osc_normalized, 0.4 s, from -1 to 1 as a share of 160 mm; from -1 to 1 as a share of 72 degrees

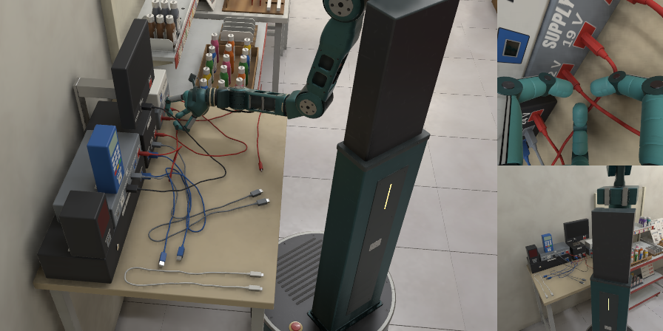R 496 307 25, 48 57 -67, -43 -51 -74, 25, tips 0 -18 137, 19 11 136, -19 11 136. Base. Camera -851 950 1220, 59 -42 -69, -57 -82 1

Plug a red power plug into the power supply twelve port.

[-0.015, -0.020, 0.022, 0.000, 0.000, 0.000, 0.69, 0.000, 0.000, 0.000, -0.011, -0.008, 0.007, 0.019, -0.007, 0.006, 0.000, 0.000, 0.000]
